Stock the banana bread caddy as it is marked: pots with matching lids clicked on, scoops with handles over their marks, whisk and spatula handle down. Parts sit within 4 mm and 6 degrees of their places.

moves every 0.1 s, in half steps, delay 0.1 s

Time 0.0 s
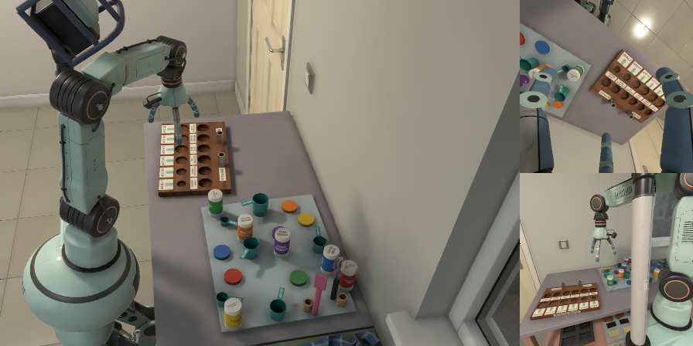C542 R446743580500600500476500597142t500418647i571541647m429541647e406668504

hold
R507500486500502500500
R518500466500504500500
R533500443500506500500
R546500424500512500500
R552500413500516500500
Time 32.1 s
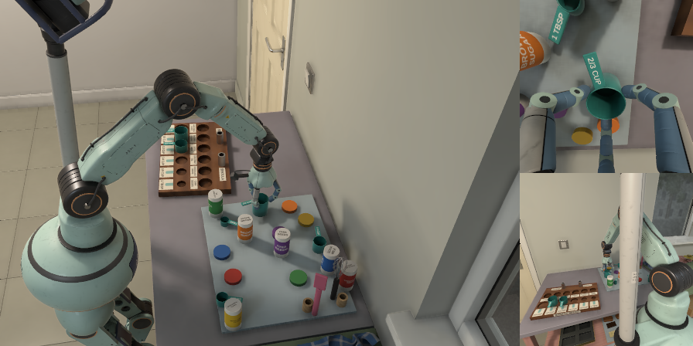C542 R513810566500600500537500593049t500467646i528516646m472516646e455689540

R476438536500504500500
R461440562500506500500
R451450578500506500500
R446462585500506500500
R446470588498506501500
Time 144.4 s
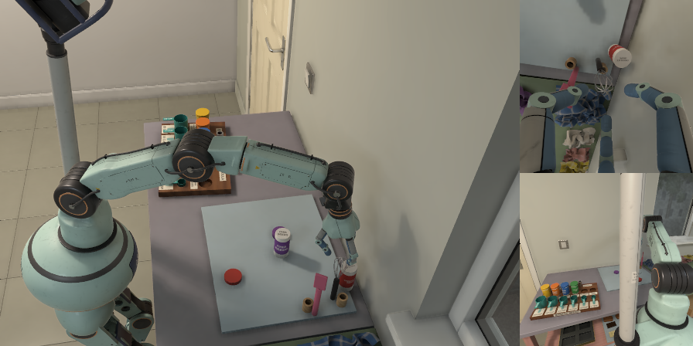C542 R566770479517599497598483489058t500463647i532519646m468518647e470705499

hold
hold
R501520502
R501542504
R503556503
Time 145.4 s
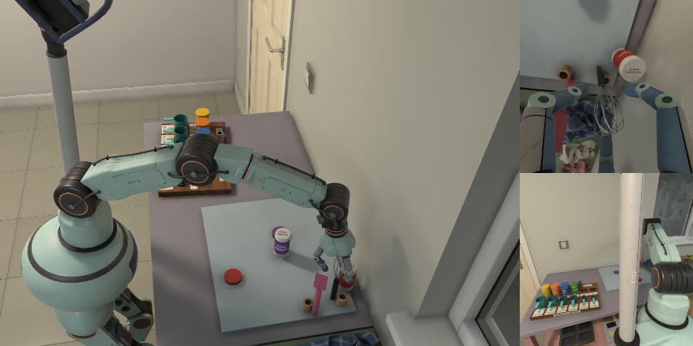C542 R567789480517598496598483489058t500463647i532519646m468518647e472709499

R500524500
hold
hold
Rt500505500i496497500m504497500
hold
Rt500506500m505497500
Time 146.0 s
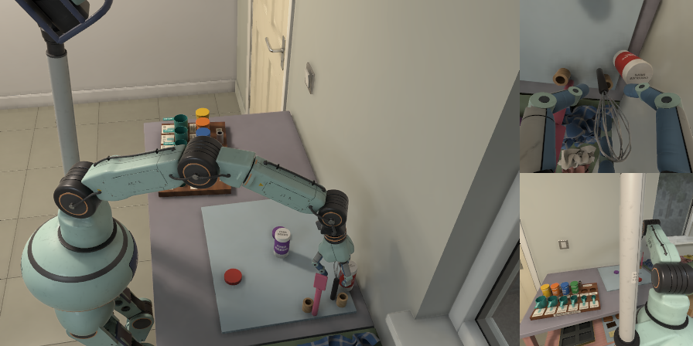C542 R567794480517598496598482489054t500465647i530518646m470517647e473710499

Rt500506500i496498500m505498500
Rt500505500i496498500m505498500
Rt500506500i496498500m505498500
Rt500505500i496498500m504497500
Rt500505500i496498500m504497500
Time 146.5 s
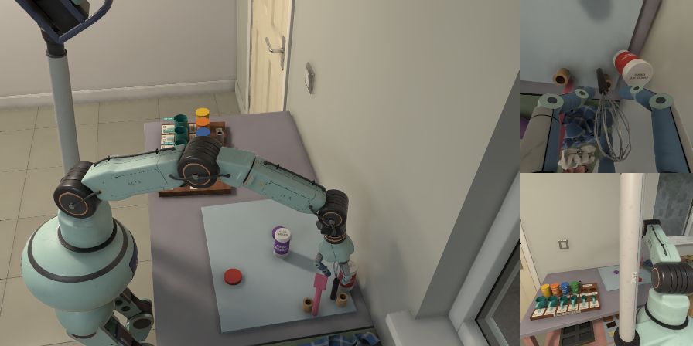C542 R567794480517598496598482489039t500474647i525514646m477514647e473710499

Rt500505500i496498500m504497500
Rt500505500i496498500m505497500
Rt500505500i496498500m505497500
Rt500505500i496498500m505497500
Rt500505500i496498500m505497500
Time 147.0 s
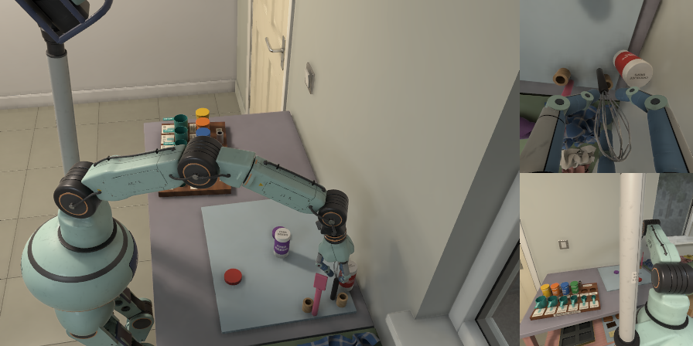C542 R567794480517598496598482489025t500482647i519511646m483510647e473710499

Rt500505500i496497500m505497500
Rt500500499i496497500m501500499
Rt500504498i497498498m505497497
Rt500509496i491495495m511493494
Rt500513494i487493492m516490491
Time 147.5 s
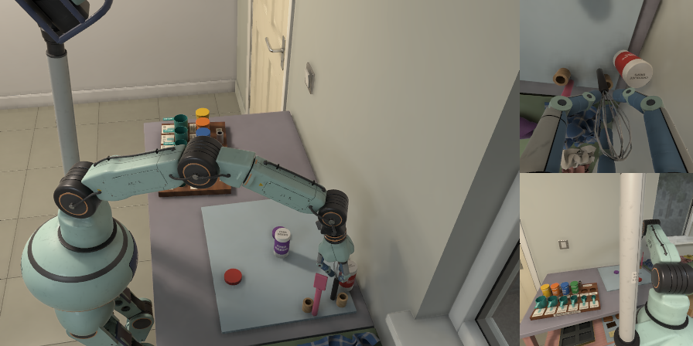C542 R567794480517598496598482489019t500484647i516509647m485509647e473710499

Rt500510496i490494495m512492494
Ri491495496
hold
Rt500510495
hold
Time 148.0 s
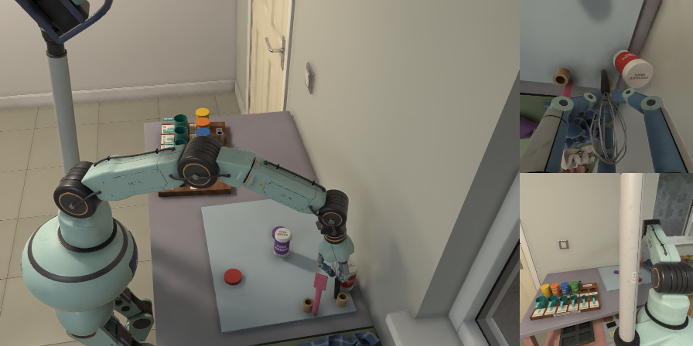C542 R567794480517598496598482489017t500485647i515509645m486509647e473710499

R500488500
R500464500i492495496m511491493
R497444505
R493438514
R487450524
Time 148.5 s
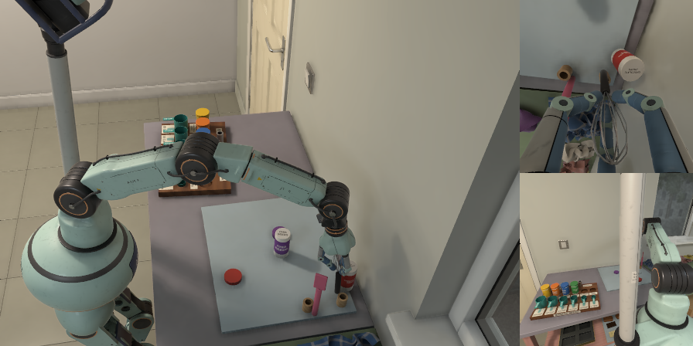C542 R566786481517598496598482489016t500485646i515509645m486509646e472708499

R480472535t500511495i490494495m512489493
R482490531t500512494i489493494m514488491
R490496516t500513493i487492493m516488490
R498500504501498502500t500510496i493495497m511491494
Ri493496497
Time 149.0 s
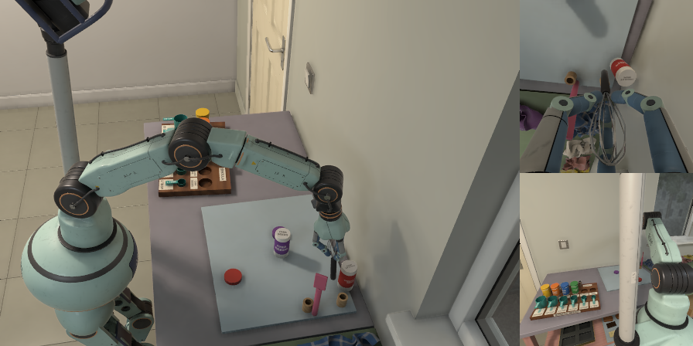C542 R563780487517598496598482489016t500485646i514509645m486508646e468700503

hold
R492498512t500510495
R482496534500498500500
R470494560498496501500
R458494583498496501500
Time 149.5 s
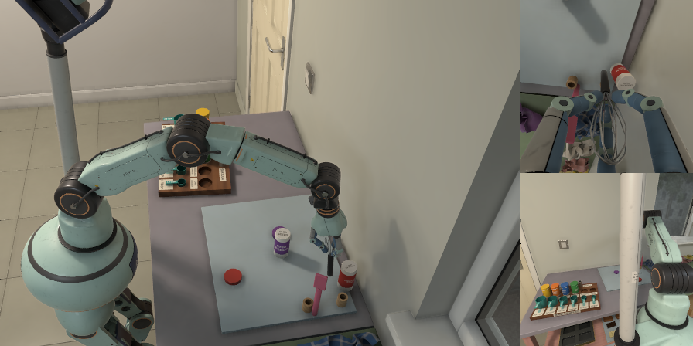C542 R560780492517599497598483490016t500485647i514509645m486508647e467698505

R454492597498494501500
R454492600501492502500i493495496m511490493
R455492601501492502500
R457492600500492503500t500511495i493494496m512490493
R455492599500490503500t499512494i491494496m514489492
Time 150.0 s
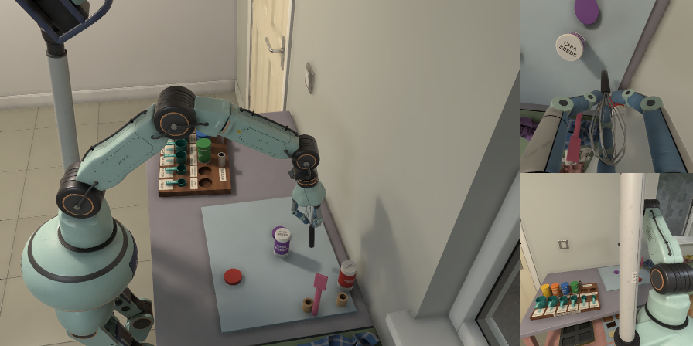C542 R548778518516599497599483497016t500485647i514509645m485508647e457686516

R452494598500490503500t499511495i493495497m512490493
R450494598500490503500t499512494i491494496m514489492
R450494595500490503500t499510495i494495497m512491493
R450492595500490503500t499510495
R448494597501490504500t499510495
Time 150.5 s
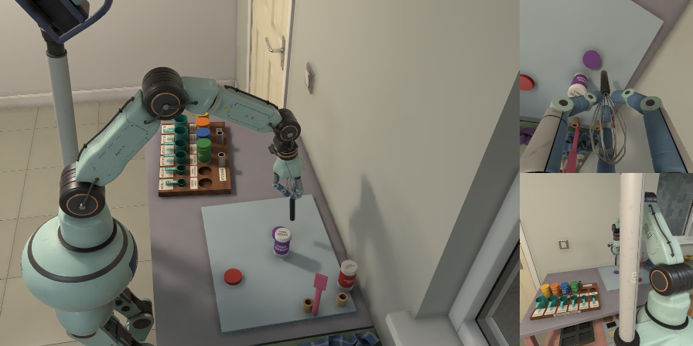C542 R535777544515599497599485506016t500485647i514509646m485508647e449679526

R448494597501488504500t499511495m512490493
R447494598500488503500t499511495m512491493
R447494595500490503500m512490493
R447494595501490502500t499511495m512491493
R447494595501488502500t499511495i494496497
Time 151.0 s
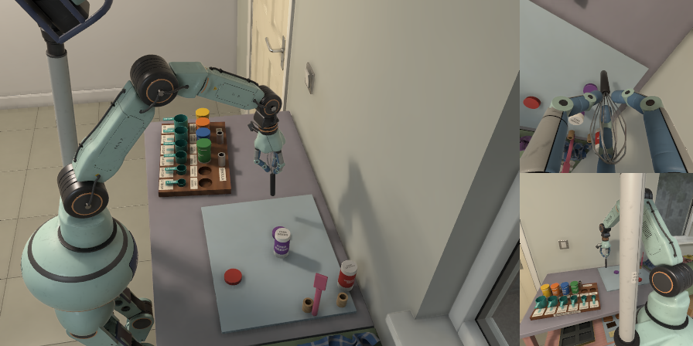C542 R520775571513599498598488516016t500485647i514509646m485507647e442676536

R447494595500488503500t499511494i494495496
R447494595500490503500t499511495i495496497
R447496595500490503500t499511495
R447494595501490504500t499511495
R447494595501490504500
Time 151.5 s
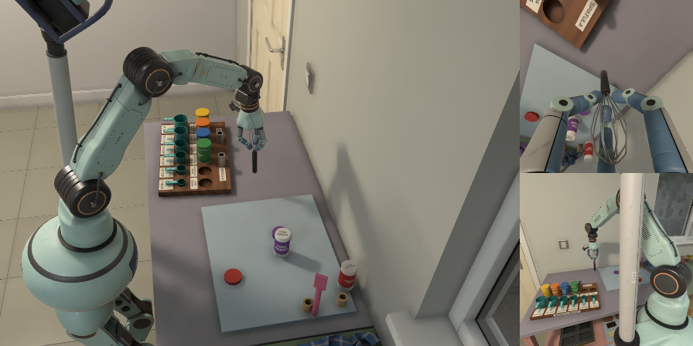C542 R506774597511599499596490526017t500485647i515509645m486508647e437676546

R449494594501490502500t499511495i493495497m513490493
R447496595501490502500t499511495
R447496598500492503500t499511494i494495497
R447498595500492503500t499512494
R447498595501492502500
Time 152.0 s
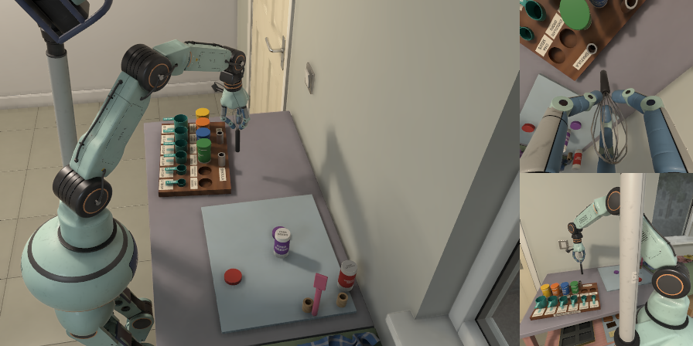C542 R491772622509600499594492534016t500485646i515509646m486508647e434681558

R447500595501492502500
R447506595501492502500
R449514594t499512494i493495496m513489491
R455516580500498500500t499513493i491494495m514488490
R467518560t499514492i489493494m516487489
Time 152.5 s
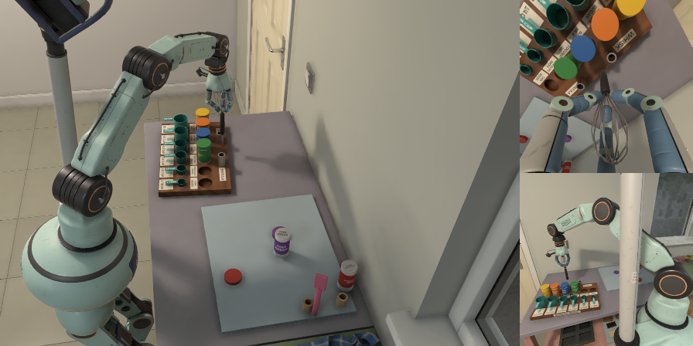C542 R477774648508600500591493540016t500485646i515509645m486508646e430690573

R480518535t499514493m515487490
R492514515t499514493
Rt499514493i490493495
R500502500
hold
hold
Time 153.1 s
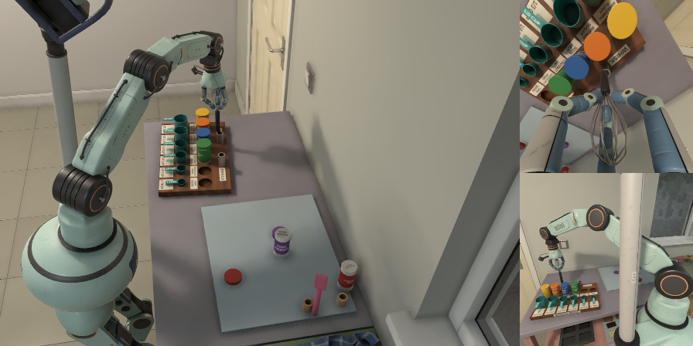C542 R473778655508600500591493540016t500485646i514508645m486508646e429696579

hold
R507502499
R513506500
R511508501
R506508500
R500506500
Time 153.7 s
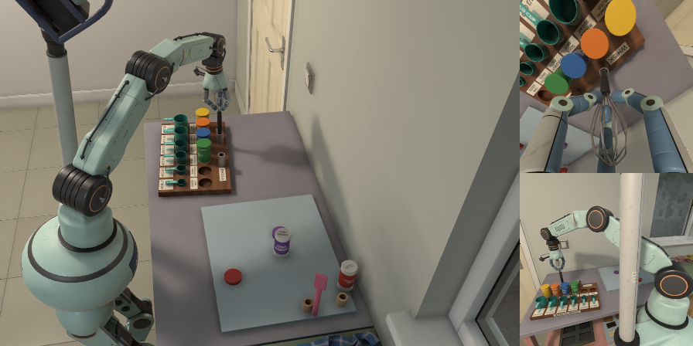C542 R475779655508600500591493540016t500485646i514508645m486508646e430698580

R500508500
R500512500
R500514500t499514493i491494495
R500508500
hold
